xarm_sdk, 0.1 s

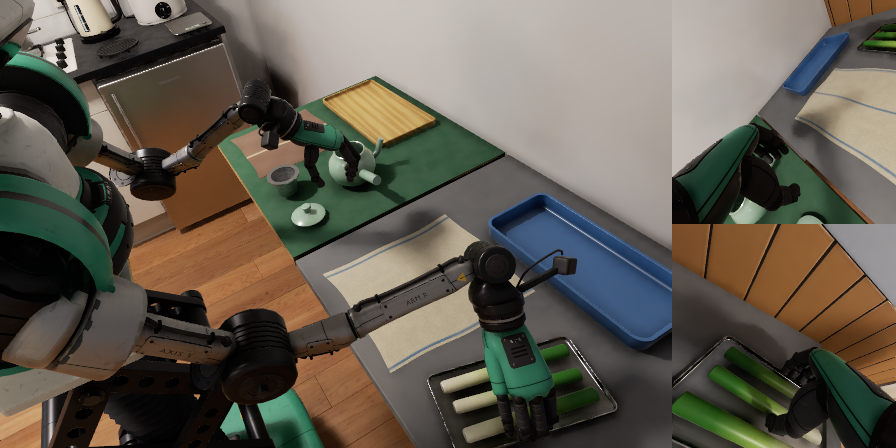R 514 -408 27, -1 0 -100, -26 -97 0, 60, tips 15 10 124, 21 84 125, 4 85 125, -12 85 122, -27 86 109. L 480 98 144, 3 -1 -100, -94 33 -3, 45, tips 15 -17 125, 21 -77 125, 4 -77 125, -12 -77 122, -28 -79 109. Base. Camera 234 -616 692, 23 71 -66, 88 -44 -17
right.set_servo_cartesian([513.6, -407.9, 26.6, 179.9, 0.3, -14.9])
right.set_gripper_position(529)
right.move_thumb(14.9, 9.8, 124.4)
right.move_index(20.8, 83.9, 125.3)
right.move_middle(4.2, 85.2, 125.4)
right.move_ring(-12.2, 85.0, 121.5)
right.move_little(-27.5, 85.8, 108.9)
left.set_servo_cartesian([480.5, 98.3, 144.0, -178.0, 0.2, -109.6])
left.set_gripper_position(394)
left.move_thumb(14.9, -17.3, 124.7)
left.move_index(20.8, -77.0, 125.2)
left.move_middle(3.9, -76.7, 125.0)
left.move_ring(-12.2, -77.3, 121.5)
left.move_little(-27.8, -79.1, 108.9)
base.move(0.0, 0.0, 0.0)

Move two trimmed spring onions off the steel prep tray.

right.set_servo_cartesian([514.9, -405.0, 26.3, 179.6, 0.3, -14.9])
right.set_gripper_position(479)
right.move_thumb(14.9, 8.8, 124.4)
right.move_index(20.8, 80.3, 125.3)
right.move_middle(4.2, 80.2, 125.4)
right.move_ring(-12.2, 80.5, 121.6)
right.move_little(-27.5, 82.8, 108.9)
left.set_servo_cartesian([480.4, 98.4, 143.5, -178.0, 0.2, -109.6])
left.set_gripper_position(397)
left.move_thumb(15.0, -17.0, 124.7)
left.move_index(20.7, -76.3, 125.7)
left.move_middle(4.4, -77.0, 124.8)
left.move_ring(-12.2, -77.8, 121.5)
base.move(0.2, 0.2, 0.0)
